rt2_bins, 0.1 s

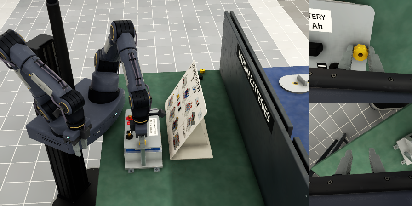R 304 -341 1095, 0 0 -100, -4 100 0, 33. L 435 -112 997, 0 0 -100, 51 -86 0, 29. Base. Camera 1061 -1100 2071, -40 70 -60, 88 47 -3

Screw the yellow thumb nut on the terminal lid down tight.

0 128 128 128 128 128 128 178 128 128 128 128 128 128 163 128 128 128
